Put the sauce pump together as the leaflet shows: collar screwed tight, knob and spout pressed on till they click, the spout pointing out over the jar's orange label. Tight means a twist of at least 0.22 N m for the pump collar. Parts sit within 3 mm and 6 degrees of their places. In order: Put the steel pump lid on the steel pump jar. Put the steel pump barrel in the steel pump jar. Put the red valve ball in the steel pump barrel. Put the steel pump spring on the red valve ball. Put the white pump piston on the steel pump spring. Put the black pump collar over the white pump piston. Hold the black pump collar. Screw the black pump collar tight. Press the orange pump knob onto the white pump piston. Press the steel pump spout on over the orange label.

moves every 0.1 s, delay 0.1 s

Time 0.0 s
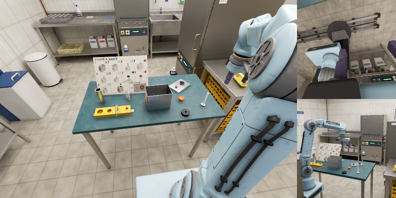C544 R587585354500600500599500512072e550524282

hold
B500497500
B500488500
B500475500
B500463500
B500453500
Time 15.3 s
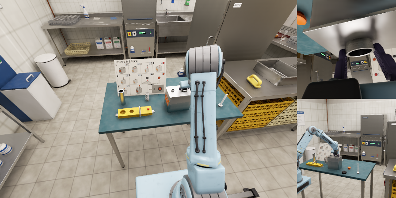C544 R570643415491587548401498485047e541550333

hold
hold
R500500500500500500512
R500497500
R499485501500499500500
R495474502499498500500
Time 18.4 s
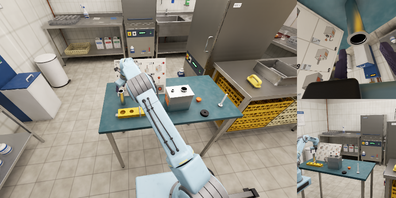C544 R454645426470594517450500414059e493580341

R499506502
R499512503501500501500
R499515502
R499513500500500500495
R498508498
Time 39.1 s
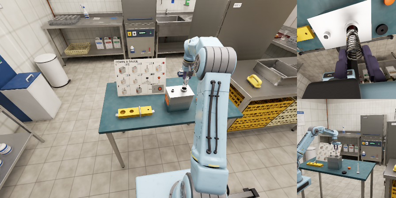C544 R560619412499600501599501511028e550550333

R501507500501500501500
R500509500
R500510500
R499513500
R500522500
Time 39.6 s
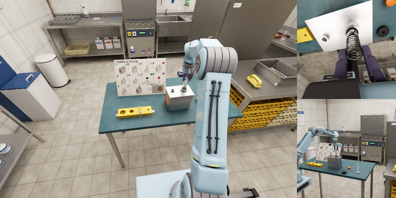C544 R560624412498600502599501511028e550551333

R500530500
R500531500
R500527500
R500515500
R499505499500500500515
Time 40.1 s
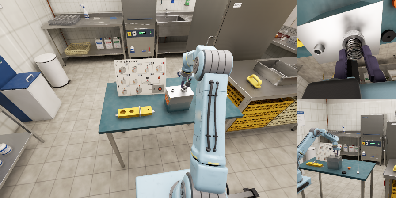C544 R560638412498600502599501511028e551555337

hold
hold
hold
hold
hold
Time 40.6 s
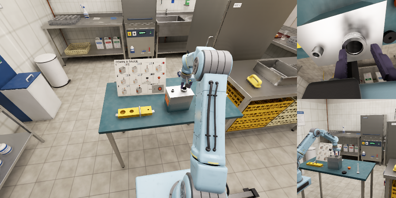C544 R560639412498600502599501511043e551555337

R499491500
R497483500
R497487500
R499496500
hold
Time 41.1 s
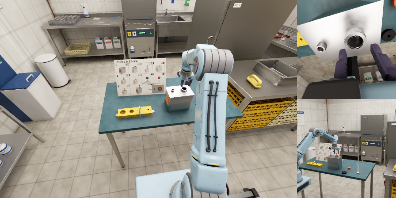C544 R559634412498600502599501511043e550553336

hold
B500499500
B500491500
B500478500
B500464500
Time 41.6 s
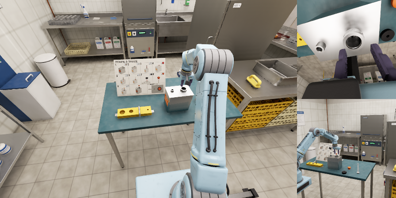C544 R560634412498600502599501511043e551553336

B500453500
B500447500
B500447500
B500452500
B500462500
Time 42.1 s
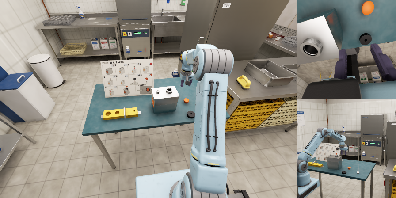C544 R559634412498600502599502511043e550553335

B500475500
hold
hold
hold
hold
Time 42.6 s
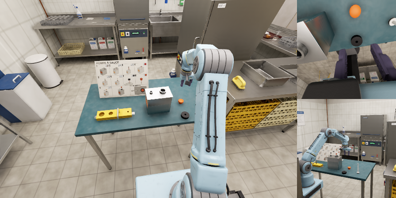C544 R559634412498600502599501511043e551553336

hold
hold
R514503499500500500483
R530507498
R542510497
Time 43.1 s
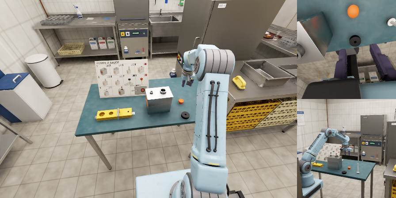C544 R566635411498600502599501511032e553554336

R547511497499500500500
R550512497499500499500
R551513497
R551513496
R549513496
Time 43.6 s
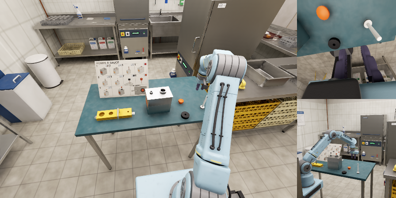C544 R592642409499600501599501511026e567560338

R537516497499500500500
R522518498
R509512500500500499500
R504504500
hold
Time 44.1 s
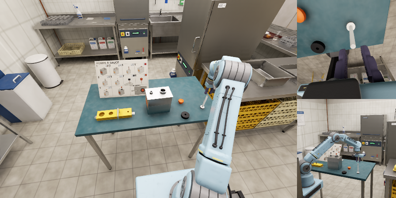C544 R604648408500600501599500511026e574566339

hold
R501509496
R502518493
R502523495
R501521499500500500494
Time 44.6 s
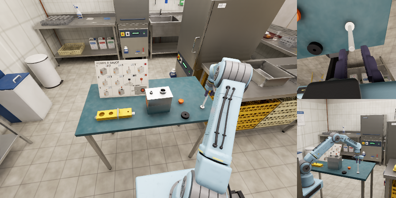C544 R605654406500600501599500511026e574566339

R501514500
R502505501
R502501501
hold
hold
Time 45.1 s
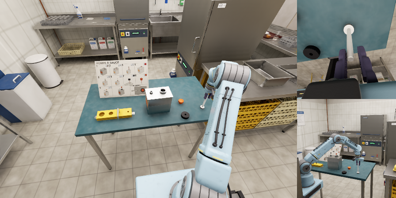C544 R606659407500600500599500511020e576569341

R500499499500500500496
hold
R500500500
R500500501500500500484
hold
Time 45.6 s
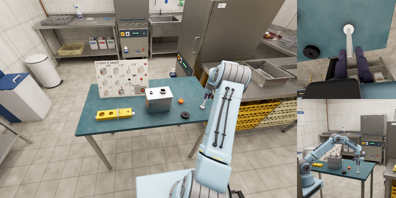C544 R606659406500600500599500511014e576569341

R500500500
hold
hold
hold
R492489500
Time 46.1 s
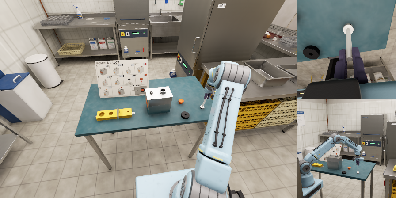C544 R606659406500600500599500511010e576569341

R482477500
R469469500
R461469500
R457469500
R457468500
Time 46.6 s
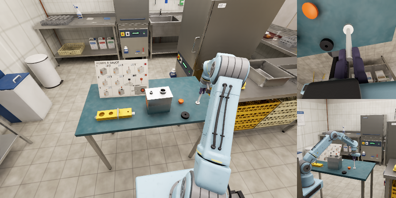C544 R589643407500600501599500511010e565558337

R457468501
R456468500
R457469500
R457468500
R457469501
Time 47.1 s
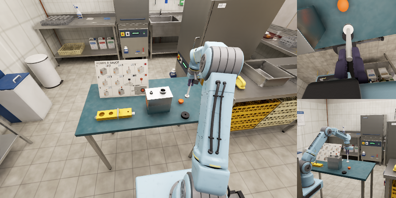C544 R565626407500600501599500511010e552549331

R455469501
R455471500
R455472500
R453476500
R452482501
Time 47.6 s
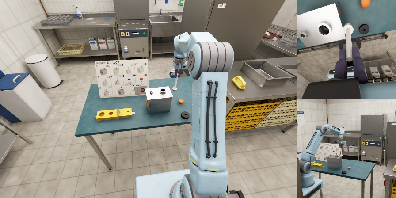C544 R542611408500600501599500511010e542545328

R458493501
R467503500
R482505500
hold
R500501500
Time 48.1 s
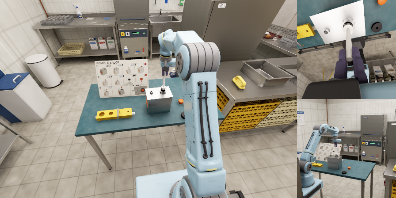C544 R525609408500600501599500511010e534546328

hold
hold
hold
R500502499
R500504499
R500507499
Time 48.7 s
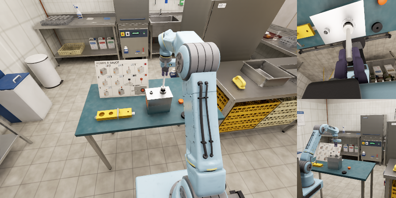C544 R525610408500600501599500511010e534546328

R500509499
R500511500
R500512500
R500517500
R500521500
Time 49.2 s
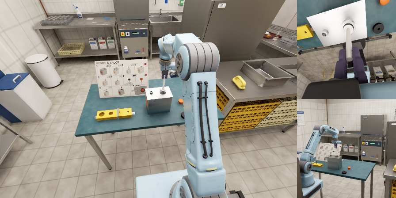C544 R525616408500600501599500511010e533547329

R500522500
R500520500
R500512500
R500504500500500500516
hold
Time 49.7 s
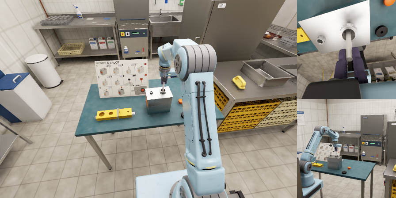C544 R525625408500600500599500511011e533548331

hold
R500500500
hold
hold
R498487500
R499474498501500500500
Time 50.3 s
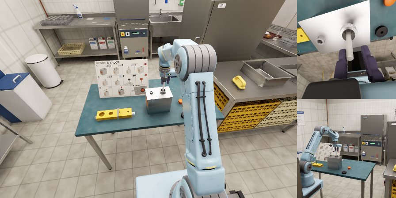C544 R525625408500600501599500511027e533548331

R511471491504500501500
R525478484507500501540
R533497480508501501540
R534518480508500501540
R531532482508500501535
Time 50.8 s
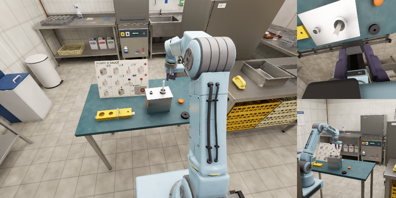C544 R535616401498599511599500511043e540538318

R529537483508500501500
R526538484508500501500
R525541485508500501500
R523543487508500501500
R520544489508500501500
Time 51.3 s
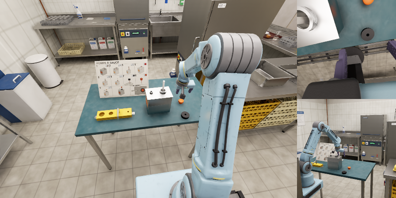C544 R550638391496596526599501511071e549537316

R516546491508501501500
R513547492508501500500
R512548494508500500500
R511547495508500501500
R508540496507500501500
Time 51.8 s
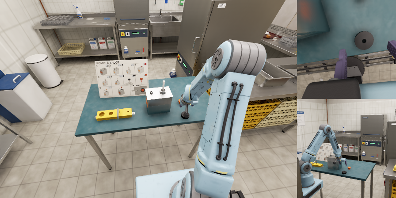C544 R558664387496592540599500511071e564548327

R503531498505500501500
R501517499
R501505500501500500500
hold
hold
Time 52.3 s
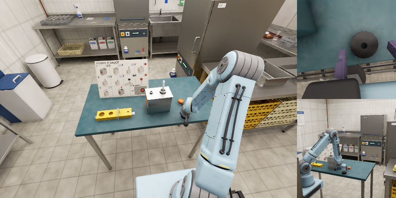C544 R560675386495589546599500511071e570555332

R501509499
R502517499
R503519500
R502517500500500500494
R502511500
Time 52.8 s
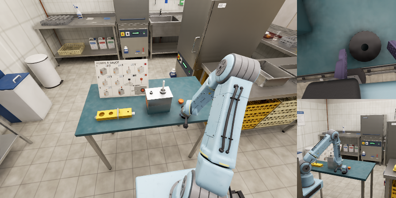C544 R561681386495589546599500511071e572561336

R503505501
R502501500
hold
R500500500500500500496
hold
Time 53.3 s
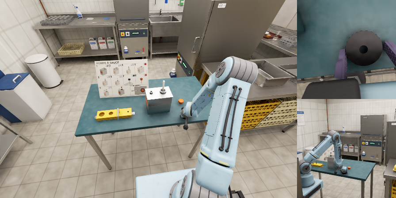C544 R562684386495589546599500511063e573562336

R500500500500500500460
R500500500500500500460
R500500500500500500460
R500500500500500500490
R500500500500500500490
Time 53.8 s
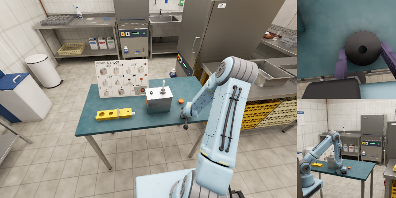C544 R562684386495589546599500511056e573562336

R500500500500500500490
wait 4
R498486501500497500500
R495472502500494500500
R491460504500490500500
R488454506500486500500
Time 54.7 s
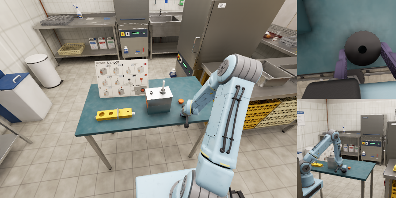C544 R561678387493589545599500515056e573557333

R488451506500484500500
R487451506500484500500
R487452507500483500500
R486452507500482500500
R484452507500480501500
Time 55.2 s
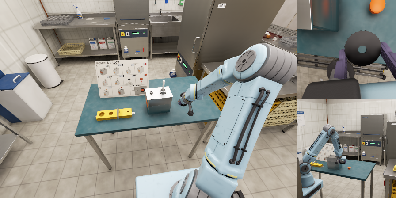C544 R553649390479589541589499546056e575543314

R482453508500478501500
R481454509500476501500
R479455509500474500500
R476457510500470500500
R474460511500468501500
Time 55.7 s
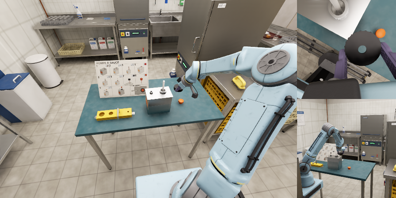C544 R544626394465589529564499577056e580542310

R473468512500466501500
R473480511500465501500
R476494510500469501500
R482504508500476500500
R490504504500487500500
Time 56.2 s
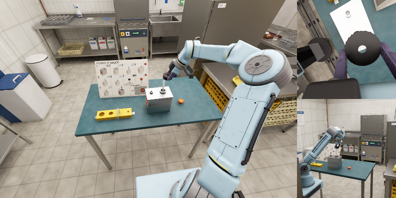C544 R529612400454589501502499600056e580554326

R496502501
R500500499500500500500
hold
R500502500
R501508500
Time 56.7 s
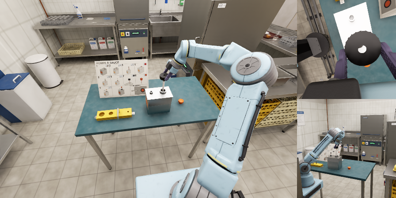C544 R527613401454589498494500600056e579555327

R501515501
R500518501
R499518500
R500514499
R501512500
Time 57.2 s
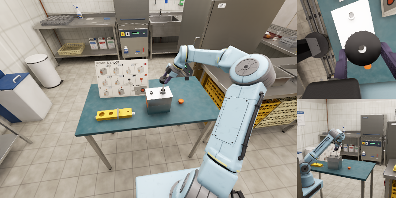C544 R527621401454589498494500600056e581558329

R501513500
R500518500
R500525500
R500530500
R500529500
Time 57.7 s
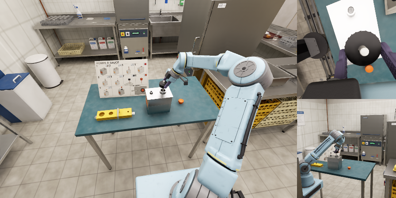C544 R527632401454589498495500600056e583562332

R500525500
R500514499
hold
R500501499
hold
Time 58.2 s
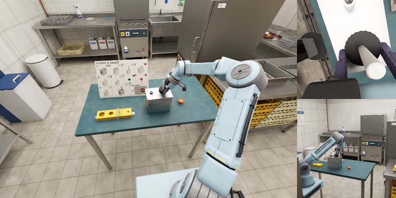C544 R527640401454589498495500600056e584565334

R500501499500502499500
R497502499500513499500
R493502500500527499500
R491503501500536499500
R490504503500540499500
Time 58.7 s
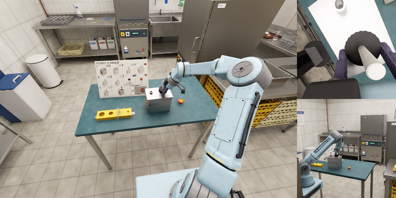C544 R525640402456589514530500595056e579558330

R491504504500540499500
R492504505500537499500
R494505505500534499500
R495505506499533499500
R496505506499533499500
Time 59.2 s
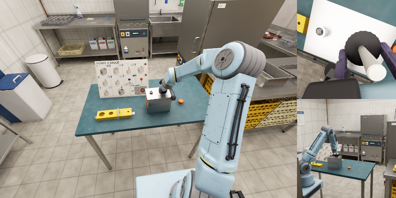C544 R521640405475589539584499555056e556544325

R497505507499532500500
R497505507499531500500e453498498
R498505507499531500500e458502500
R499505507499532500500e460505502
R500505508500532500500e461508504
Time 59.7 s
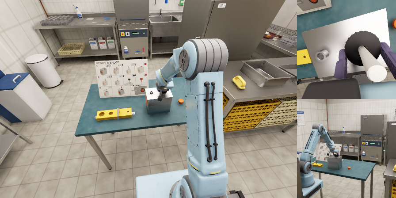C544 R520640408502589546600499498056e530543323

R502505508500535500500
R504505510500542500500
R506505511500550500500
R509505511500554501500
R511505509500554501500
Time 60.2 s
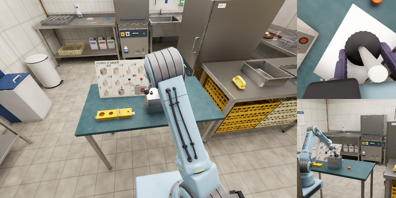C544 R521640413532589534573500432056e511550326

R513505507501554500500
R514504504501554500500e492539529
R514504501501553500500
R515504499501552500500
R514504496501553500500
